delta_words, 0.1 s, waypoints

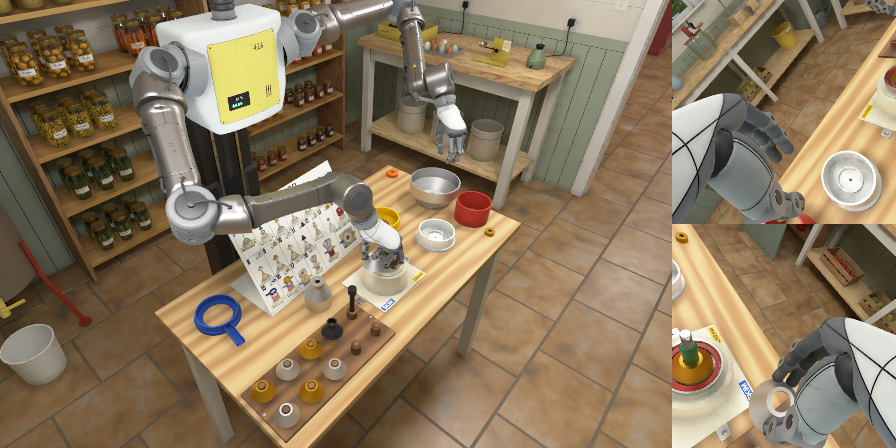R 99 778 821, -18 97 17, 95 21 -22, 40, tips 14 21 134, 26 74 135, 7 79 135, -11 46 64. L 334 689 1194, 1 100 0, -37 0 93, 42, tips 14 -21 134, 26 -80 135, 7 -80 135, -11 -44 71. Base. Camera 971, -1 63 78, 100 1 0

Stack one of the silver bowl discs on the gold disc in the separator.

R right 40 up 30 away 100 tipnear 1 tipleft 2 close 14t500505499i499499499m500496499r500499501 L near 1 tipaway 0 open 1t500500500i500500500m500500500r500500499 B500500500
